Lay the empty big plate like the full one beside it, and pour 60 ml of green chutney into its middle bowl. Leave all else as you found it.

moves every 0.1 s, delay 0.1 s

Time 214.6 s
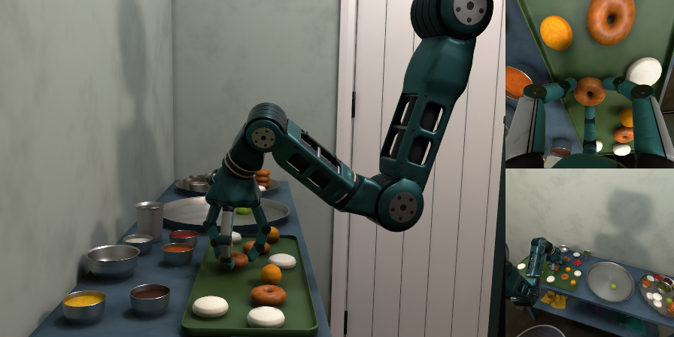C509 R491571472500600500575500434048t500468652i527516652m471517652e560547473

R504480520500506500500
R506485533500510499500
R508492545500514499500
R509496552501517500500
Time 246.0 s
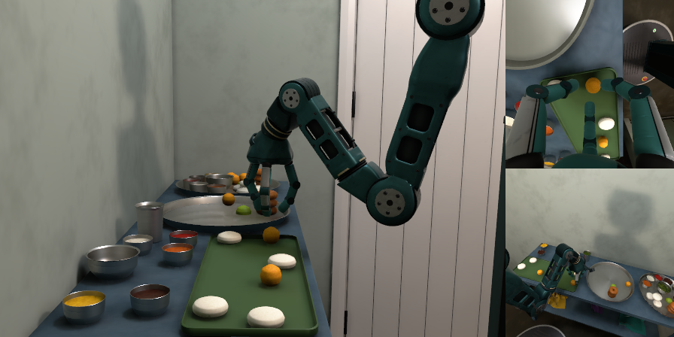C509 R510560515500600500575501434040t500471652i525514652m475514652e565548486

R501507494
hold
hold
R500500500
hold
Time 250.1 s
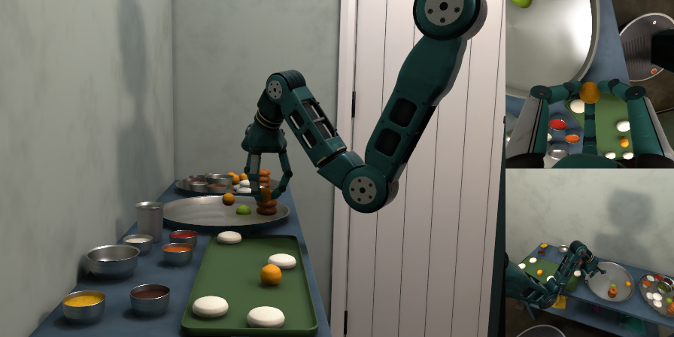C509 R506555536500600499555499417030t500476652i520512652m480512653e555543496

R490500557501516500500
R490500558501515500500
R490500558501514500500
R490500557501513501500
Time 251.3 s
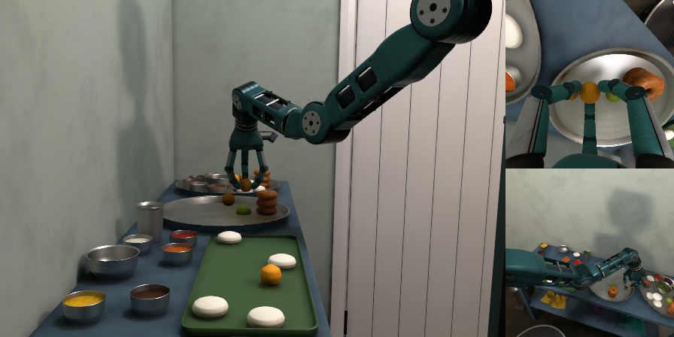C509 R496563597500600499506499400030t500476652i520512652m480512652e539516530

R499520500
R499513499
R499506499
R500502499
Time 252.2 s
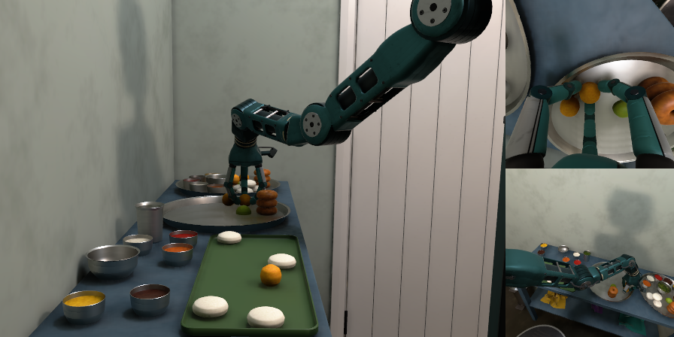C509 R496572598500600500506500400030t500476652i520512652m480512653e539516530

Rt500499500i501501500m499501500
R500498500t500498500i502501500m499501500
R500497500t500497500i502501500m498501500
R500491500i503502500m497502500
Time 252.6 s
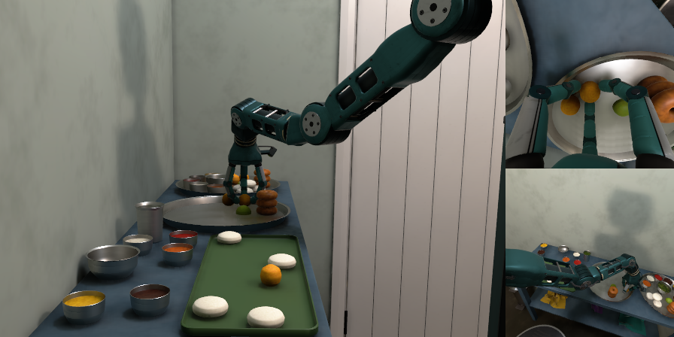C509 R495571598500600500506500400034t500474652i522513653m478513653e539516530

R500483499t500498500
R500473497
R501468491500499500500
R502472480499497500500
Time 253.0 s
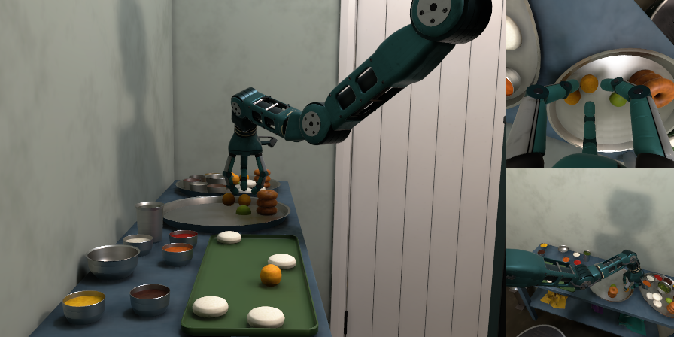C509 R495563597500600501506501400040t500472652i525514653m475514653e539516530

R503480467499496500500
R503489455500495500500
R504495448500494499500
R505499444499493499500
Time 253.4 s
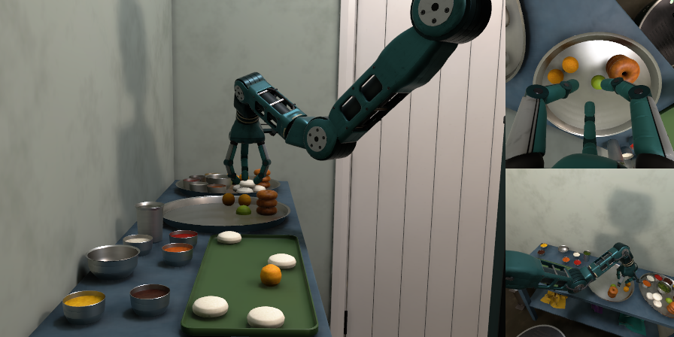C509 R497556582499600501512501401041t500472652i525514653m475514653e541523523

R505500443499492499500
R504501443499492500500
R504501443499491500500
R504501443499490499500
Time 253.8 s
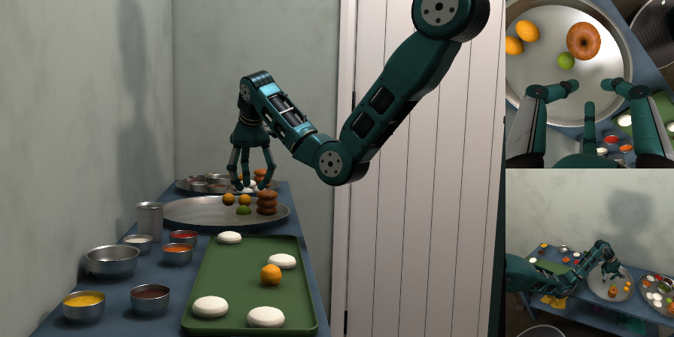C509 R499555559499600501523501403041t500472652i525514653m475514653e545534509

R505501443499489499500
R504500443499489500500
R504500443499488500500
R504501443499487499500
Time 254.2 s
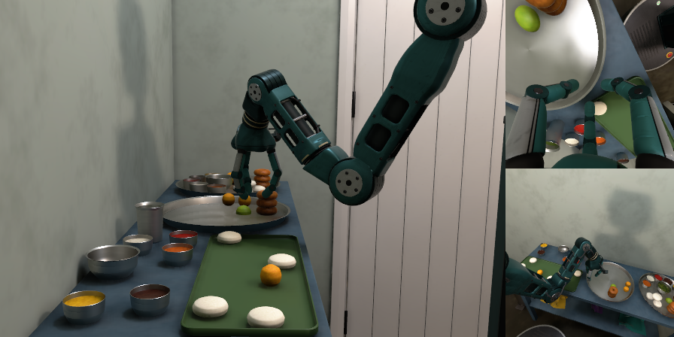C509 R501555535499600500538501407041t500472652i525514653m475514653e550541497

R505501443499486499500
R504501444500485500500
R504500444500484500500
R504500444499482500500
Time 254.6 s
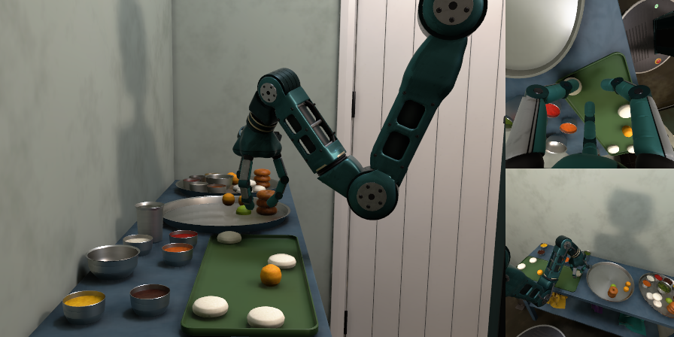C509 R503555512500600501556501417041t500472652i525514653m475514653e556545486

R505500444499482499500
R504501444499481499500
R504501445499481500500
R504500446499481500500
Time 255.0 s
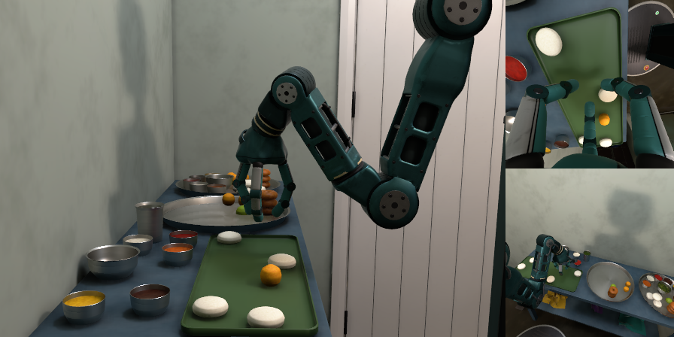C509 R505555488500600501576500435041t500472652i525514653m475514653e561547478

R504500447499481500500
R504501447499481500500
R503502448499481500500
R503506454499483500500
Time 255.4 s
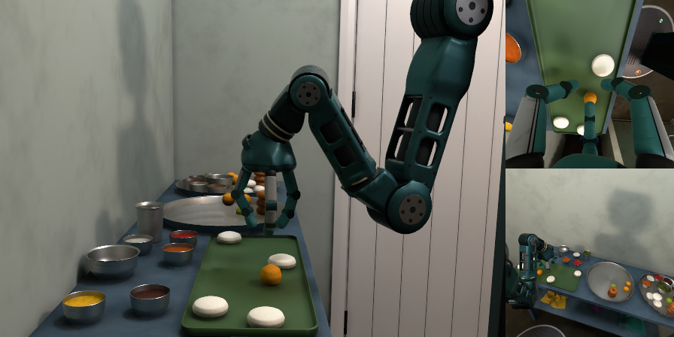C509 R507556466500600501591501458041t500472652i525514653m475514653e564548472

R502510463499486500500
R502513478499492500500
R501513491
R500510499
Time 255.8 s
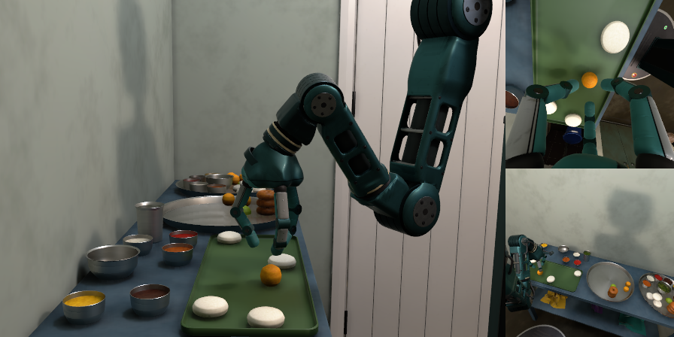C509 R508560453500600501597500474041t500472652i525514653m475514653e566548469

R499505500
hold
hold
hold
R500506501t500497501i502501500m498501500
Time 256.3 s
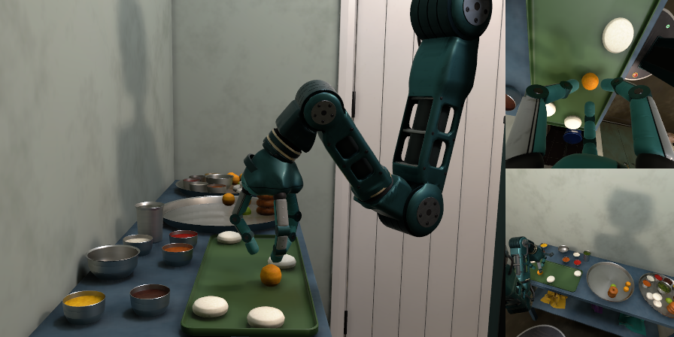C509 R507562453500600500597500474041t500472652i525514653m475514653e568548470

R500513501m497502500
R500519500t500497500i502501500m498501500
R500521499
R500518500
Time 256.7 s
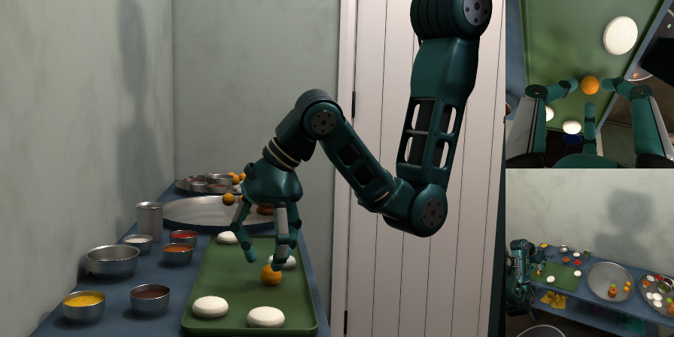C509 R507566453500600500597500474045t500469653i527515653m473516653e571549472

R500512500
R500506500
hold
hold
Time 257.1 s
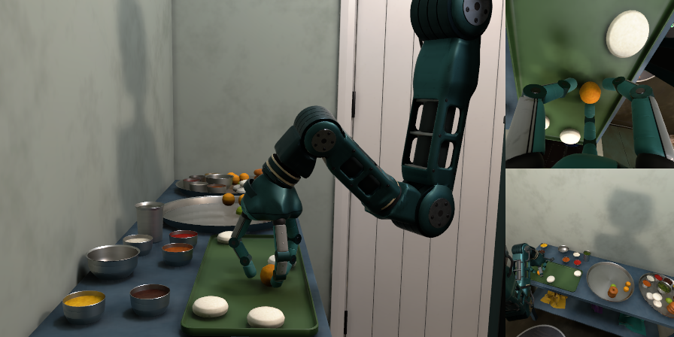C509 R507572453500600500597500474046t500468652i527516653m473516653e574550473

hold
Rt500505500i495497500m505497500
hold
Rt500505500i495497500m505497500
Rt500505500i495497499m505497499
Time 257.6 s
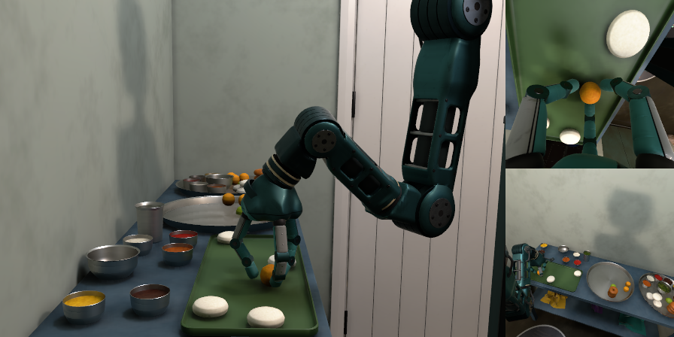C509 R507572453500600500597500474037t500473652i523513653m477513653e574550473

Ri495497500m505497500
Rt500504500i499500500m501500500
Rt500501499i497498498m503498498
Rt500504498i493496496m508496496
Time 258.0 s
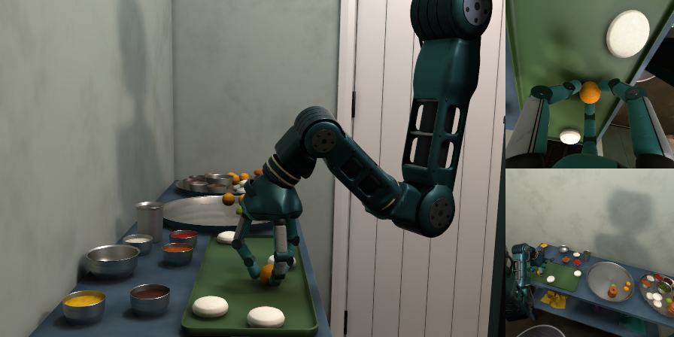C509 R507572453500600500597500474032t500476653i521512653m479512653e574550473

Rt500505498i492495496
Ri493496497
R500498500
R500494500
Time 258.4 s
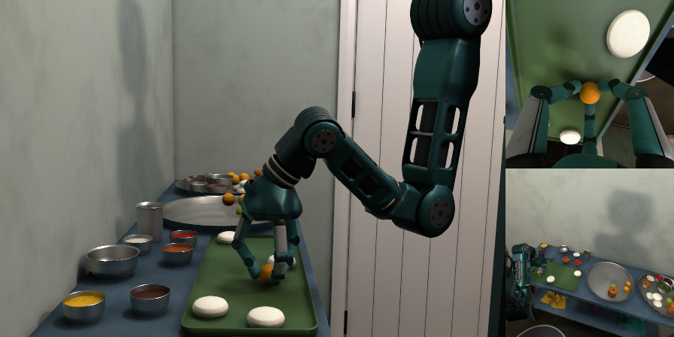C509 R507572453500600500597500474030t500477652i520512652m480512652e574550473

R499488504500501500500
R498484510500504500500
R497484520500509499500
R496486531500514499500
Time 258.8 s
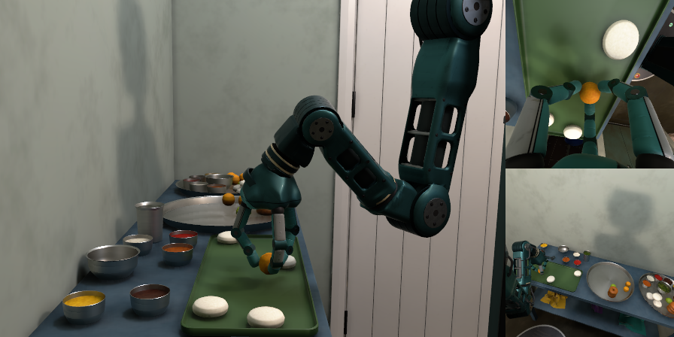C509 R507567456500600500595500470030t500477652i520512652m480512652e572549472

R494490539500517500500
R494494543500519500500
R493496545501520500500
R493497546501520500500
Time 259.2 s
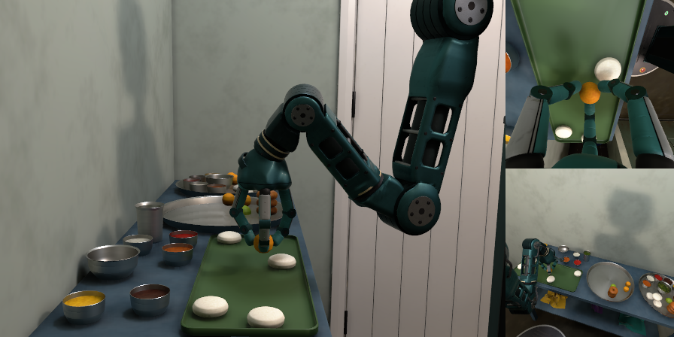C509 R504563472500600499585499447030t500477652i520512652m480512652e568549474

R493499547501520500500
R494500547500520500500
R493500548501520500500
R493499550501520500500
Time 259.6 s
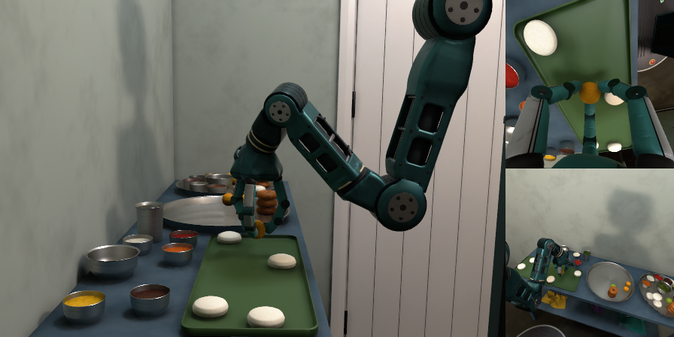C509 R502563492500600499566499425030t500477652i520512652m480512652e564548477

R492499552501520500500
R492500554501520500500
R492500555501519500500
R492500556501518500500
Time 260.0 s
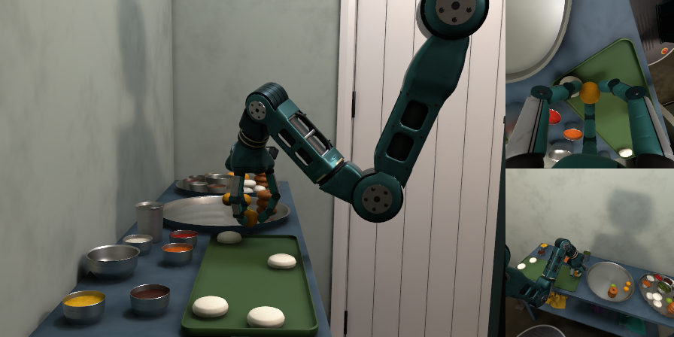C509 R498563514500600499542499409030t500477652i520512652m480512652e557546484

R492500557501518500500
R492500558501518500500
R492499557501516500500
R492499557501515501500
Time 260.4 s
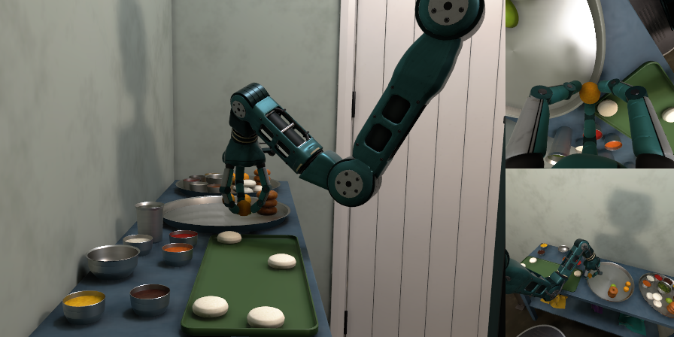C509 R495563538501600499517499401030t500477652i520512652m480512652e549541494

R491499557501515501500
R491500557501514500500
R491501557501513500500
R491503557501512500500
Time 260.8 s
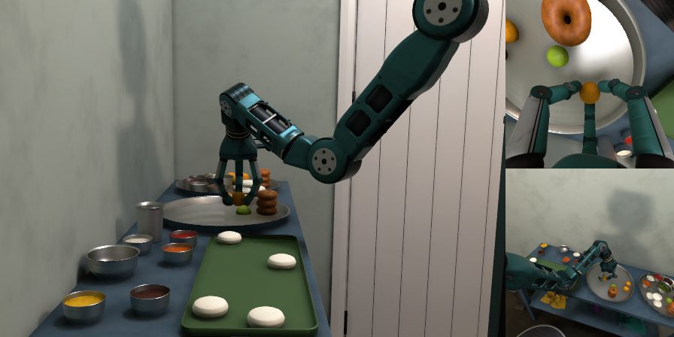C509 R492563562501600499496499400030t500477652i520512652m480512652e541533507

R492505555501511501500
R492508552501510501500
R493513541501508501500
R495516526501505500500
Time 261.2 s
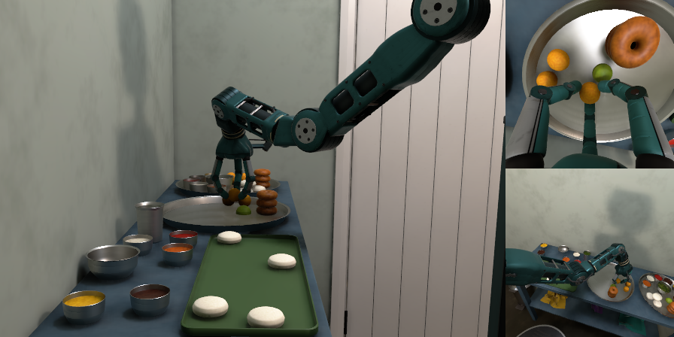C509 R489566584500600499481499402030t500477652i520512652m480512652e534519522

R497517513501503500500
R497513504
R499508500
R499503499
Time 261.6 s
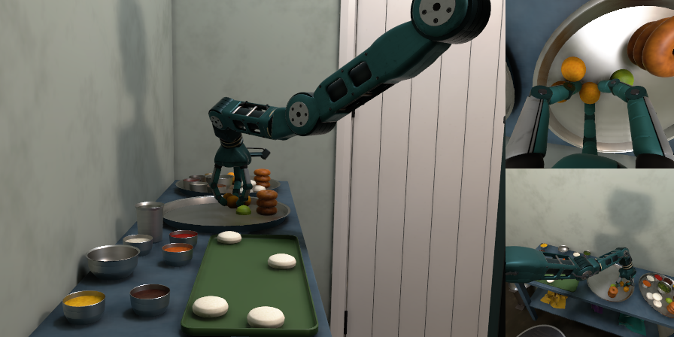C509 R488572589501600500477500403030t500477652i520512652m480512652e531511527

hold
hold
hold
Rt500502499i497498499m503498499
R500499500t500501500i499500500m501500500
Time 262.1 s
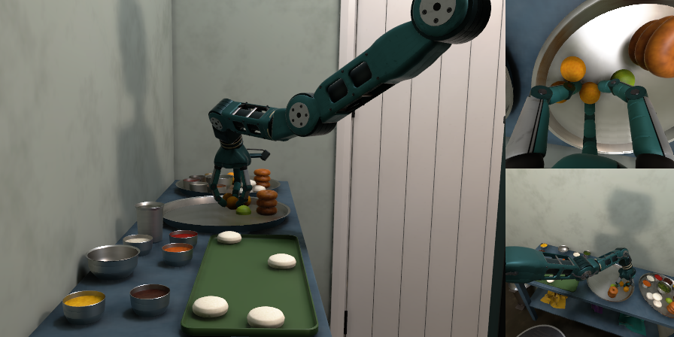C509 R487572589500600500477500403030t500477652i520512652m480512652e531511527

Rt500499500i501500500m499500500
R500498500t500498500i501501500m499501500
R500498500t500498500i502501500m498501500
R500497500t500497500i502501500m498501500
